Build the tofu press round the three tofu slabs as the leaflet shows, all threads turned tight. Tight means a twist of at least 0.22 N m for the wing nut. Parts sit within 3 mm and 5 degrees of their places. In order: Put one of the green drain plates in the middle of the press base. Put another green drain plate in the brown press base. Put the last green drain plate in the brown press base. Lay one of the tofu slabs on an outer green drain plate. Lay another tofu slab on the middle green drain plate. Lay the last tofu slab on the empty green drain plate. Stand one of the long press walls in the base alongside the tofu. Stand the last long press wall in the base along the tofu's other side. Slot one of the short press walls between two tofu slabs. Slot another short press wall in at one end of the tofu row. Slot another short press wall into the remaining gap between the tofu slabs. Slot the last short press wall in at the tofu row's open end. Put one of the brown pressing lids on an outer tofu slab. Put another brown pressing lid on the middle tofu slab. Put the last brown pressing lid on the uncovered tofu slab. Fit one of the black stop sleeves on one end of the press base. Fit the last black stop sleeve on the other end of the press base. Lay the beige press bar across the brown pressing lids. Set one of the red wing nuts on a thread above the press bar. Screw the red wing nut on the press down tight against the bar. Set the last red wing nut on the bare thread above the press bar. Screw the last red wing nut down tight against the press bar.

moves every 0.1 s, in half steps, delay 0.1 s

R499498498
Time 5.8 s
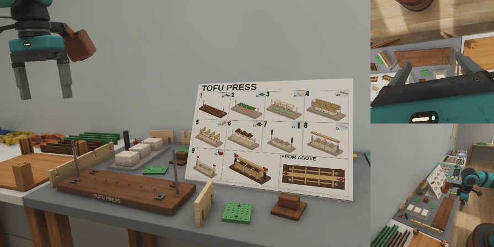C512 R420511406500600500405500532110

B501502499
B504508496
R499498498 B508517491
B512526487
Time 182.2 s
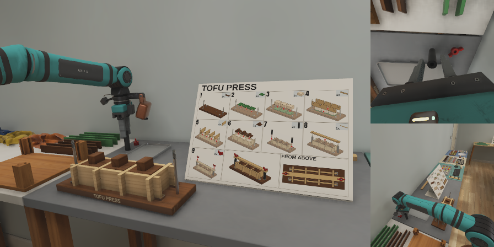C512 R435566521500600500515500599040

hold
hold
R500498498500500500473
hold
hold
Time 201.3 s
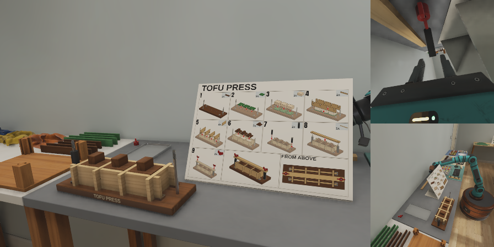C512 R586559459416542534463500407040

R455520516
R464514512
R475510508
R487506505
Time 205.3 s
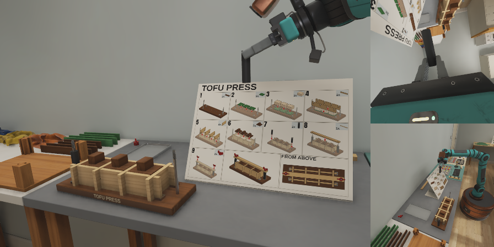C512 R536496430415542531466500406020

R394550443500496500500
R393550443
R395550442500496500500
R395550441
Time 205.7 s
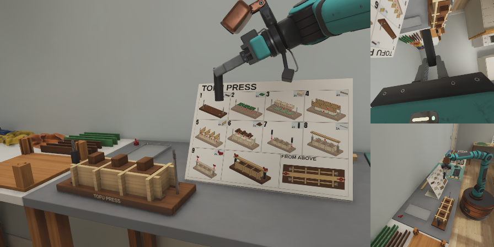C512 R516506421414542530467500405020

R396552445
R402556448500498500500
R412558451500496500500
R437558464
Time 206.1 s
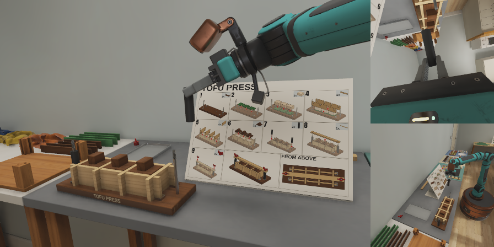C512 R498516411414542529469501405020

R463554476
R484544488
R496530493
R499514496
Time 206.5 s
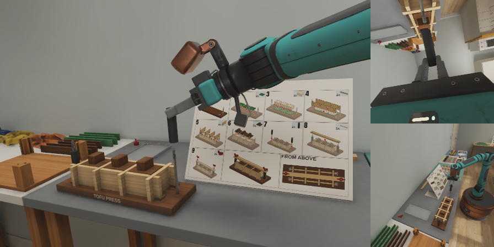C512 R489526407413542527470500405020

hold
R501500497
hold
hold
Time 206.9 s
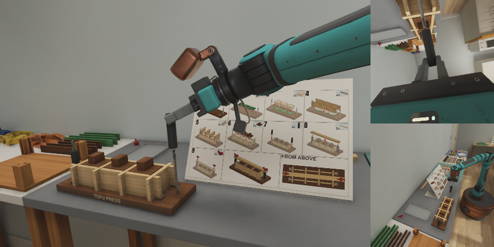C512 R488528406413542527470500405020

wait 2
R503498497
R505500496
R506504498498500501500
R504506499
R501510497
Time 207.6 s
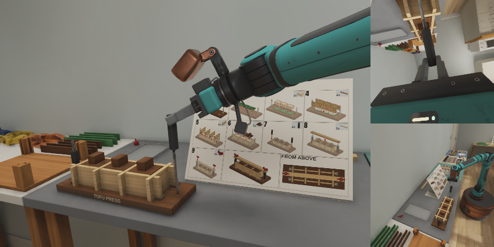C512 R489529406413542527470500405020

R501510497
R501510497
R501508497
hold
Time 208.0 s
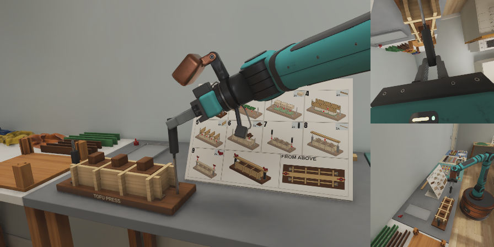C512 R489531406413542527470500405020

hold
hold
R501516497503500501500
R501536497
R501560497
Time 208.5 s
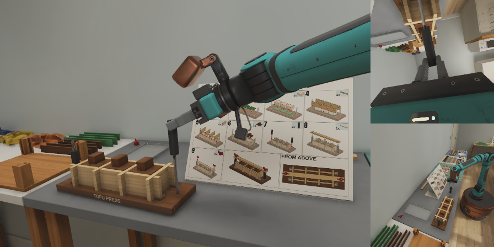C512 R489533406413542527470500405020

R501570497
R503576497
R501572497
R501564496
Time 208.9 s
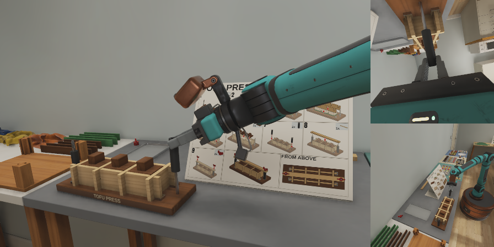C512 R489546406413541527470500405020

R501552496
R503538497
R503526497
R503516497
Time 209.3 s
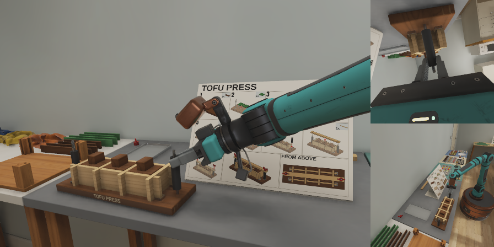C512 R489556406413541528470500405020

R503508497
R503502497
hold
hold
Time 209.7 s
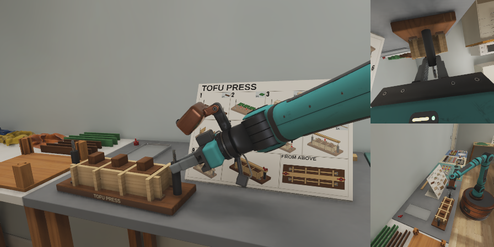C512 R489558406413541527470500405020

R501496497
hold
hold
hold
R501496497500500500525
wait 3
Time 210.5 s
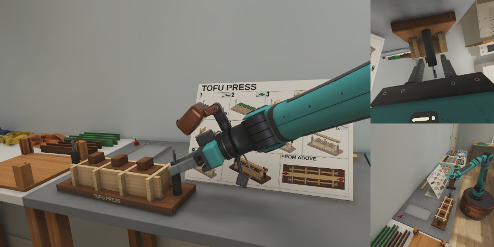C512 R489558406413541527470500405045

hold
hold
hold
R524486490
R548474487
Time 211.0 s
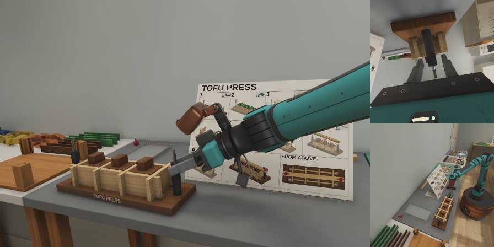C512 R489558406413541527470500405045

R577452492499500498500
R592436506498502494500
R599424521498502492500
R600420531497504490500
